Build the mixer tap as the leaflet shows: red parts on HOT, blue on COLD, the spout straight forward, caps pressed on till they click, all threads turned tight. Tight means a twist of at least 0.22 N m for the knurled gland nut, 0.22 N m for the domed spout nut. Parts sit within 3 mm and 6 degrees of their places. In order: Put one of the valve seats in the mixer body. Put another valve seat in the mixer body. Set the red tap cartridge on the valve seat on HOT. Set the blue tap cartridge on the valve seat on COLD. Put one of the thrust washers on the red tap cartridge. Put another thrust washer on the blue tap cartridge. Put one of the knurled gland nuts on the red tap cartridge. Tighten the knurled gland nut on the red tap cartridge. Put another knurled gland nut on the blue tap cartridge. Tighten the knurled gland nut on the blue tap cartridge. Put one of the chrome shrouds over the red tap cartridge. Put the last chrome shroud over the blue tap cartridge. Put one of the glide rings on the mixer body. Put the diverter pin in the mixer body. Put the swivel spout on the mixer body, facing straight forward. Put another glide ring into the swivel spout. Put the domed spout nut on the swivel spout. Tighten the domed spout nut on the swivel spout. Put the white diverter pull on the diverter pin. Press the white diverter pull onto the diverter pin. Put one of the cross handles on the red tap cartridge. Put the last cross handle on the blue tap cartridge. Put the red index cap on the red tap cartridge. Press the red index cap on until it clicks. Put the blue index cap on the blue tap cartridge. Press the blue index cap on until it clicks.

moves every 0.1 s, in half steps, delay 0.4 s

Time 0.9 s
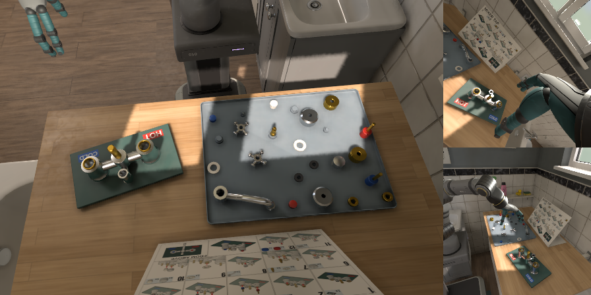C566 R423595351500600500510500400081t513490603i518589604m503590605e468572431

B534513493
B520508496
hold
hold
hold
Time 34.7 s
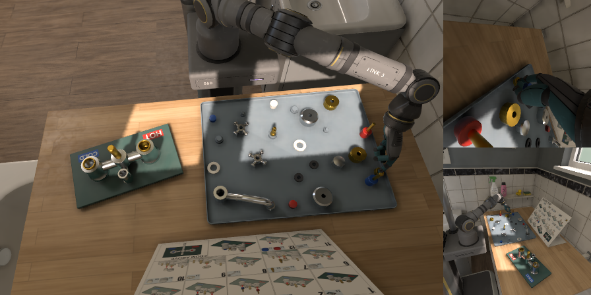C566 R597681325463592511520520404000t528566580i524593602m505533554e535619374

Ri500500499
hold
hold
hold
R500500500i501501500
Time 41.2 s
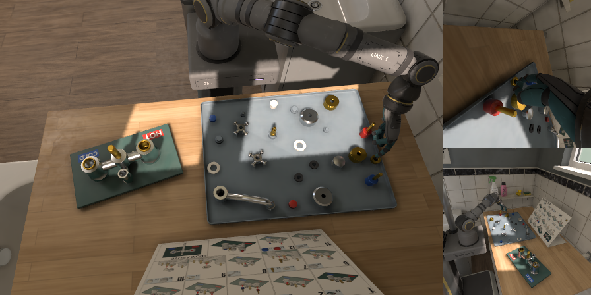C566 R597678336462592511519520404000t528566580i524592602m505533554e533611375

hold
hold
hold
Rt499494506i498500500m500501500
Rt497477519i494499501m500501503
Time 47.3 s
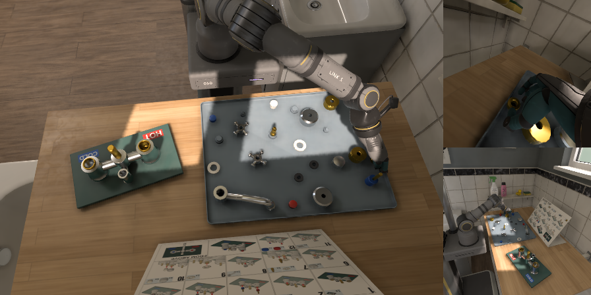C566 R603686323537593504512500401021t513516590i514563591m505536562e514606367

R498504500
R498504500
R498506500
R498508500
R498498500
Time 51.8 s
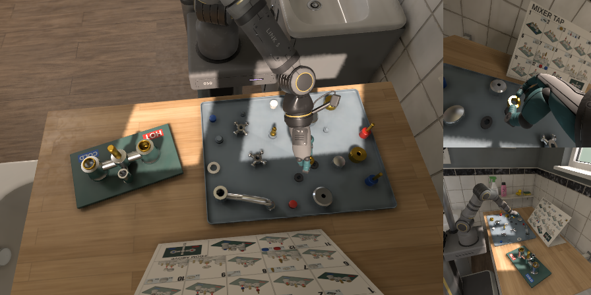C566 R545667315536593488469500405012t514522591i515555591m505538553e488577391

R368484493500526500500t500503498m500500501
R368486495500526500500t499502499
R368486495500526502500i500497499
R367486497502524502500t499501499m500500501
R369484499502524500500m500500502
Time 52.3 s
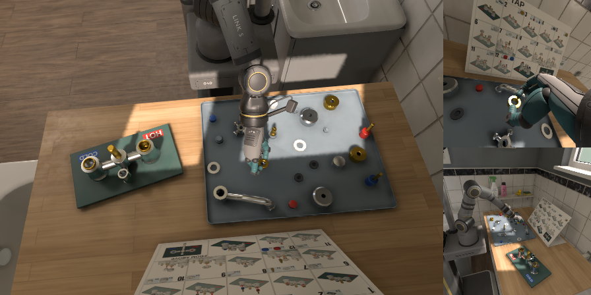C566 R515664313533592482452500413012t514522591i515555592m505538553e488572403

R369484501500524500500
R368484503500526500500m500499502
R370484505500526502500e472502508
R369486507500526500500e466504507
R369484509500524500500e462504506
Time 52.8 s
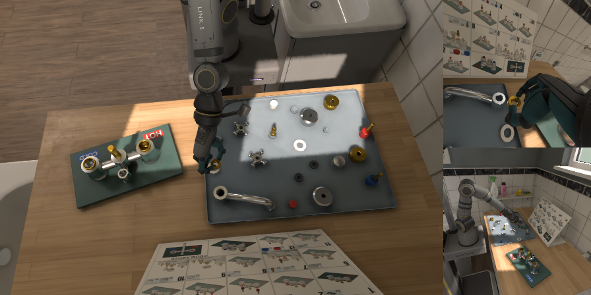C566 R486661313529593476436500424012t514522591i514555592m505537555e486571408

R369484509500524500500e460506503
R369484509500524502500e456510502
R368484511500526502500
R370484512500526500500
R370484512500526500500
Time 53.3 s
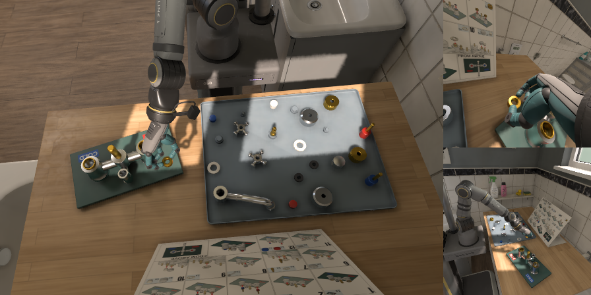C566 R456658314524592470422500437011t514522591i514555592m505536557e479571409

R371488510500524500500
R375492509500524502500
R396514507500522502500
R421534507500520502500e462526477
R454546502500514500500i501496498e475520476
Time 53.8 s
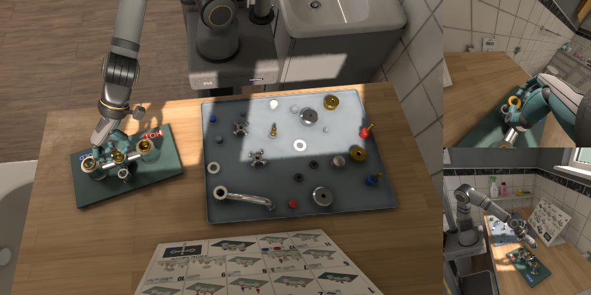C566 R426655317518592466411500454011t514522591i514555592m505536557e468575409

R477542501500510500500t500502499m500501499
R494526501i501495498m500501498
R500512500t500501499i500497499
Rm501500500
hold
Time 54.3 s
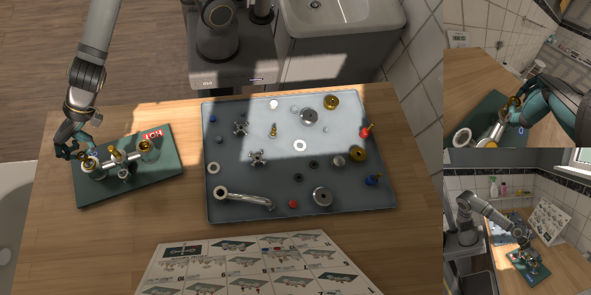C566 R407660318513593464406501467011t514522591i515555592m505537557e460580405

Rm500499502
hold
hold
hold
R502502498
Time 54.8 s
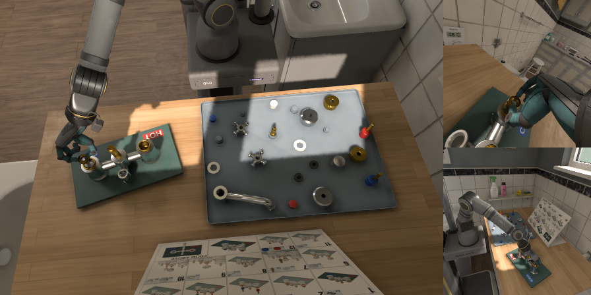C566 R407662318512593464405500469012t514522591i514555592m506537556e460580404

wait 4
R498502500
R498506498
R498508498
R498510498
R500512500
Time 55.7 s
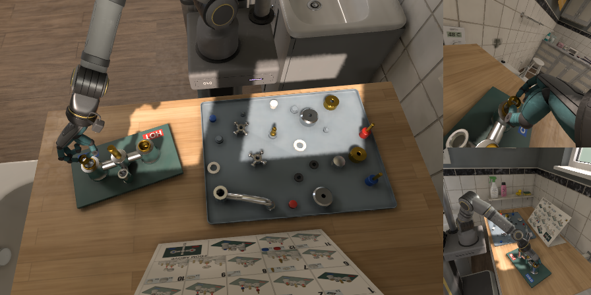C566 R407663318512593464405500469011t514522591i514555592m505536557e460580404

R500514500
R500512498
R500512498
R500512498
R500514500
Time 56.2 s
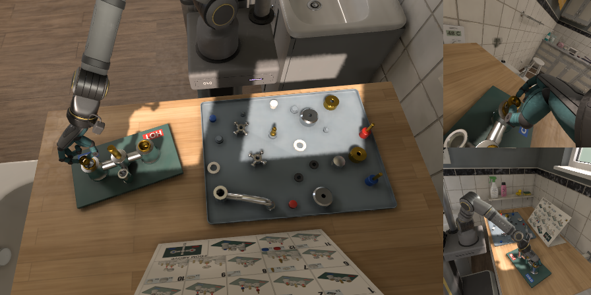C566 R407665318512593464405500469011t514522591i514555592m505536557e460581402

R500514500
R500512500
R500508500
hold
hold
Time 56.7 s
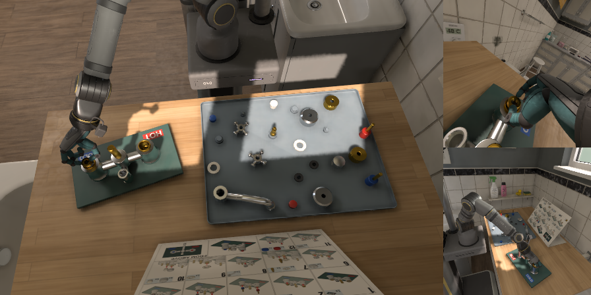C566 R407668318512593464405500469011t514522591i514555592m505536557e460582401

hold
Ri500498499
Rt500500499i500499500
Rt500499500i500501500
Rt500498500
Rt500497501i500503500
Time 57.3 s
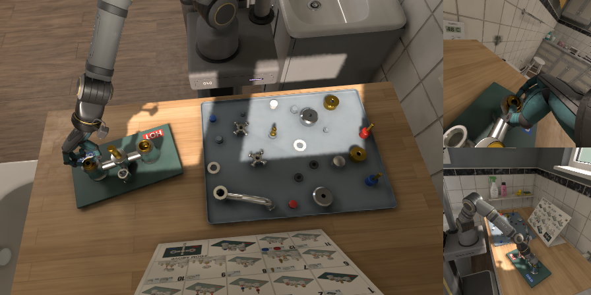C566 R407669318512593464405500469011t514522591i514555592m505536557e460582399

Rt499494500i499508499m500500503
Rt500496500m500500504
Rm500500504
R500498500i500501500
R500484500m500500502
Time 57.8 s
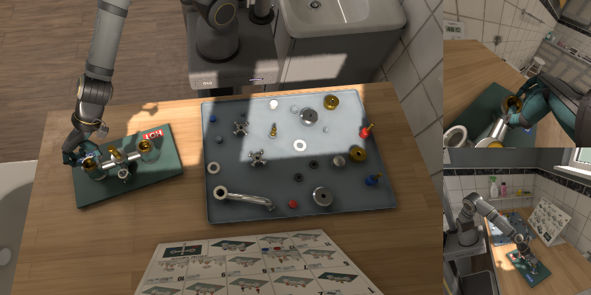C566 R407669318512593464405500469017t513518591i514558592m505536558e460582400

R500468500
R500452498
R500442498
R500446498
R502458500
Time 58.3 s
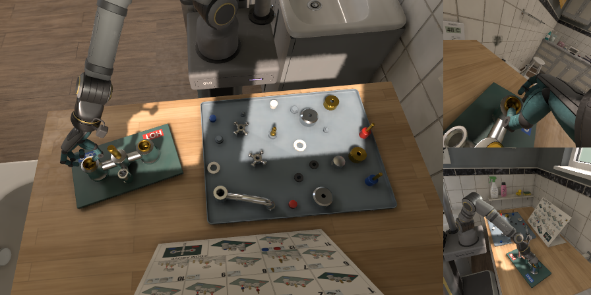C566 R407667318512593464405500469021t514516591i514563591m505536562e460581401

R502476500
R500488498
hold
hold
hold
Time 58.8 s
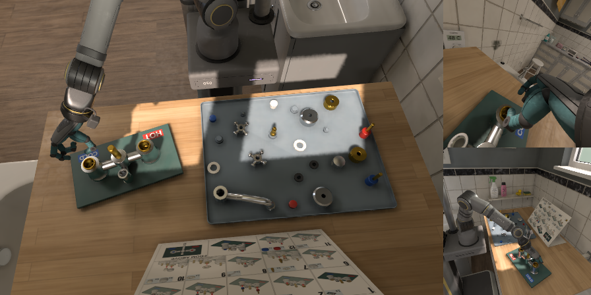C566 R407657318512593464405500469021t514516591i514563591m505536562e461579406

hold
Rt500499503i500503505m500500504
Rt500492510i501511512m499504519
Rt502482513i502521513m499523536
Rt500477509i503522507m500544537
Rt500481503i505512502m501547523
Rt498489499i505505499
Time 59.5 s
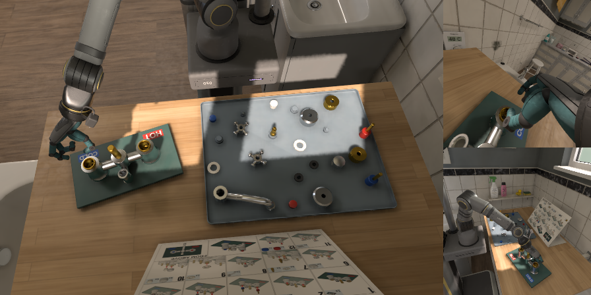C566 R407656318512593464405500469025t514514594i514567597m505536569e461579406

Rt499496499m501516500
hold
hold
hold
Rm500501500
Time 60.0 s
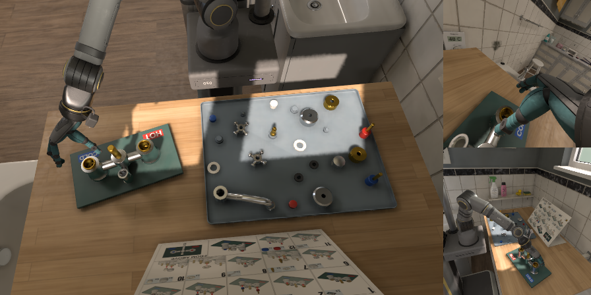C566 R407656318512593464405500469081t513490603i520588605m505586605e461579406

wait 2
R508480500502498500500t500508501i500494501m500497500
R520462501502496502500t500514501i500488501m500491500
R555462500502492502500t500516501i500485501m500488500
R592478500503486505500t499514500i500488500m500488500e551472518
R619496500505482505500t500514500i500488500m500488500
R631504501507480506500t500512500i500488500m500488500
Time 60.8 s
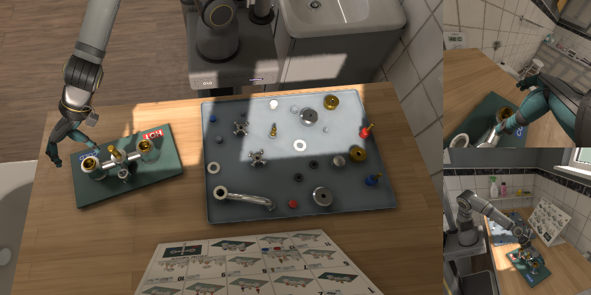C566 R408654318512593465405500468075t513497604i520583605m505586605e462578407

R633508501507480506500t500506500i500495500m500488500
R635510502507480506500t500504500i500495500m500495500
R633510501505480505500i500497500m500495500
R633510501505478505500t500501500i500498500m500499500
R633510501505478503500t500506499i500496499m500496499
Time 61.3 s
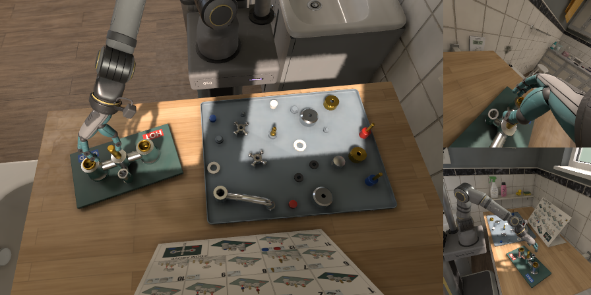C566 R433652318512594469410497456038t513516604i520564605m505567605e477572410

R635512502507480504500t500499500i500499500m500499500
R634512504507480506500t500503500i500497500m500498500
R634510506507480506500t500498500i500501500
R634510508505480505500t500499500i500501500
R634510508505480505500
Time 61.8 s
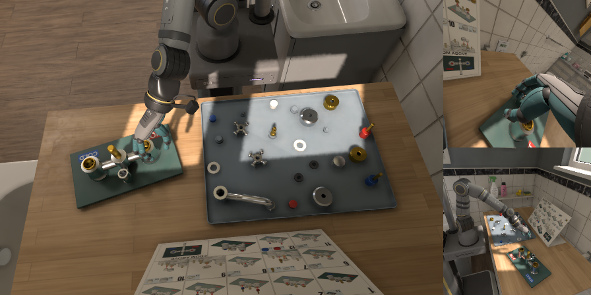C566 R463654319512596475419495442029t513519604i520560605m505562605e491569413

R633510510505478505500
R633510512505478505500
R632510515505480503500
R631508517505480503500e467506458
R633508520507480506500e457512437
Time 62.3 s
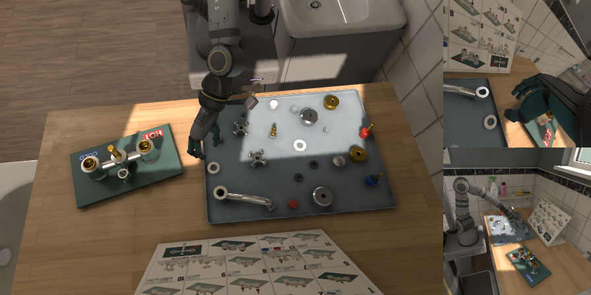C566 R493656321511598481429494430031t513518604i520561605m505561605e496569415

R631508519505478505500e460520421
R632510522505478505500e481526414
R632510524505480505500e501532412
R631510528505480505500e521536417
R631510530505480505500e536538422
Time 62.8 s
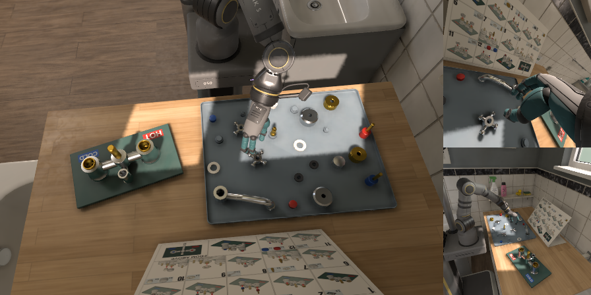C566 R523658325509599487441494419031t513518604i520561605m505561605e490571405

R630510531505478503500e550540431
R630508531505480503500e561544438
R628510533507480506500e571548448
R630510533505480505500e580552456
R628510533505478505500
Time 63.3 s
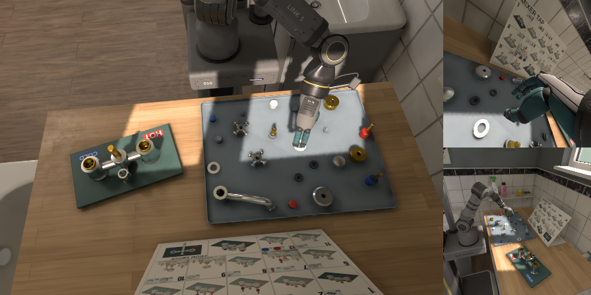C566 R550660330506599491453495412031t513518604i520561605m505561605e492577389

R628508533505478505500
R624508532505480503500
R615510528503482503500
R583516521503486503500
R553522512502490500500
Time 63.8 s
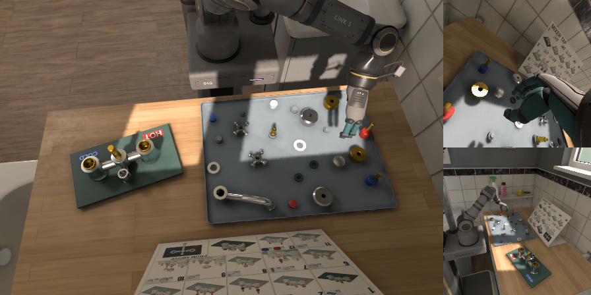C566 R582663339502600497470498405031t513518604i520561605m505561605e513591377

R523518505e517522496
hold
hold
hold
hold
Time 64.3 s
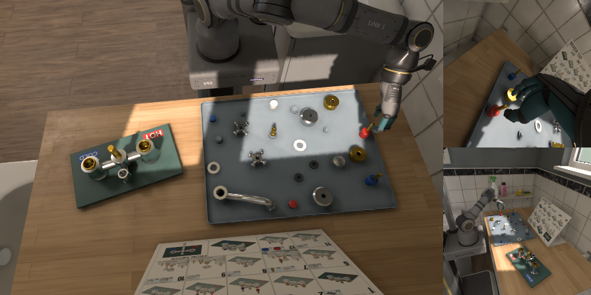C566 R600667343500600500479500402031t513518604i520561605m505561605e527600377

hold
hold
R496498499
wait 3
R496510501
R493522503
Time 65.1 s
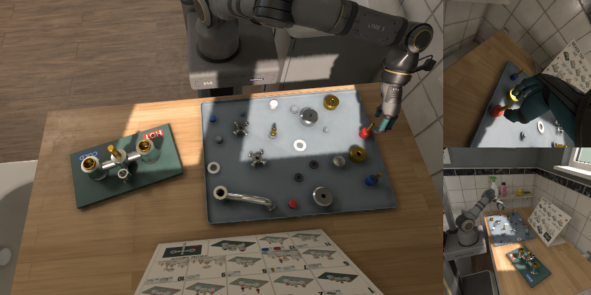C566 R600667343500600500479500402031t513518604i520561605m505561605e527601377

R493536503
R496542501
R498548500
R498548500
R498544500
R498534500
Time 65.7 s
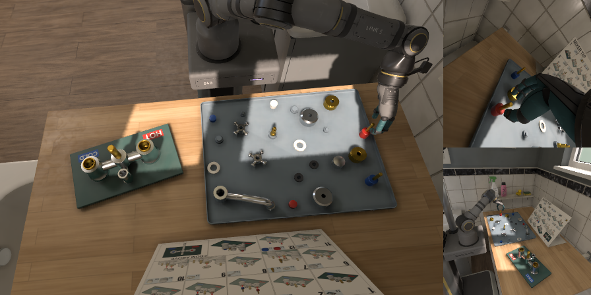C566 R599671344500600500479500402031t513518604i520561605m505561605e527602376

R498520500
hold
hold
Rt500502500i500498500m500498500
Rt500504500i500495500m500495500
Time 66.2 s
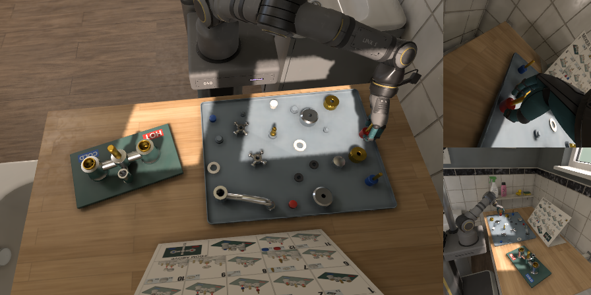C566 R599680343500600500479500402031t513518604i520561605m505561605e529605375

hold
Rt500503500i500495500m500495500
Rt500503500i500495500m500495500
Rt500501500i500495500m500495500
Rt500502500i500499500m500499500
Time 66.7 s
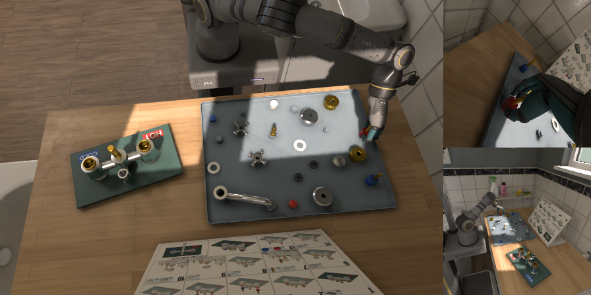C566 R599681344500600500479500402024t513521604i520557605m505557605e529605375

Rt501508498i499498499m500498498
Rt501513496i499496498m500496497
Rt501514496i499495498
Rt501513497i499493498m500494498
Rt501512497
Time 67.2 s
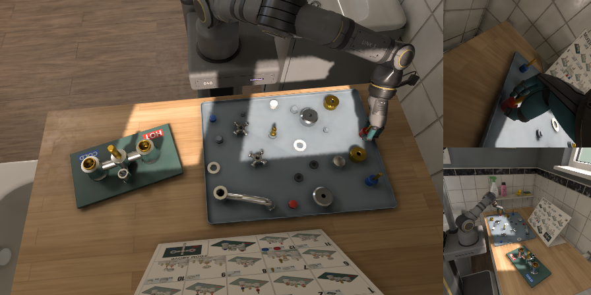C566 R599681344500600500479500402021t513521604i520554606m505554605e529605375

hold
Rm499493498
hold
hold
R495480497
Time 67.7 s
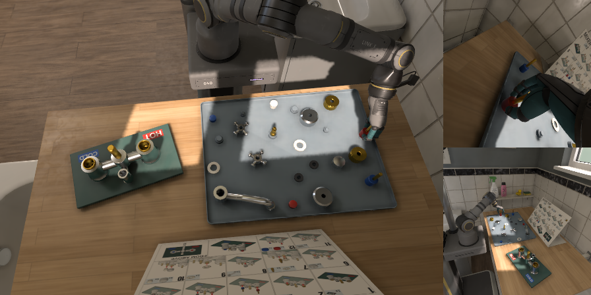C566 R599682344500600500479500402019t513523604i520554605m506555605e529605375

R483462492e480482496
R455454480500502500500e457466492
R424458466e435456489
R400470455500504500500e418450490
R386478450e413450495
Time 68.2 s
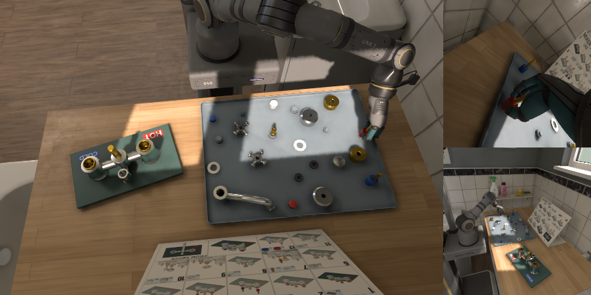C566 R598679343500600500479500402019t513523604i520554605m505554605e527604375

R382482449500506500500e413452503
R380482448502506502500e416456510
R380482448502506502500e418458516
R378482450e423460524
R377484454500504500500e425462532
